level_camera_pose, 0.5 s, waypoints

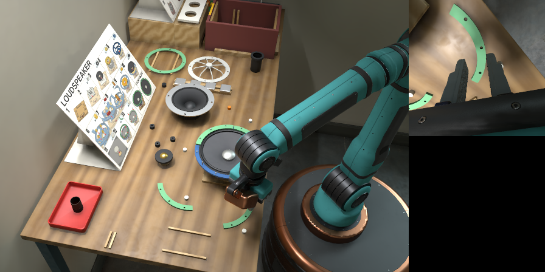R 145 957 634, 0 100 1, 75 1 -66, 26. Base. Camera 1848, 2 73 68, 100 -3 0
R536739408500600501575501434026 B500500500

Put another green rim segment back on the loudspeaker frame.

R537753407500600500575500434026
